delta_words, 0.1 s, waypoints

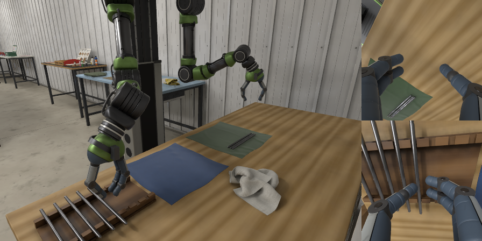R -188 361 483, -6 100 -7, 67 9 73, 13, tips 0 -15 145, 12 15 146, -12 15 146. L 375 296 1166, 0 100 0, 99 0 -15, 60, tips 0 39 146, 12 -38 147, -12 -38 147. Base. Camera 1279, 0 34 94, 100 1 0

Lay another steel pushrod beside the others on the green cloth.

R left 9 down 9 near 8 tipaway 0 close 1t500500500i500499500m500499500 L right 0 tipaway 0t500500500i500500500m500500500 B500501500
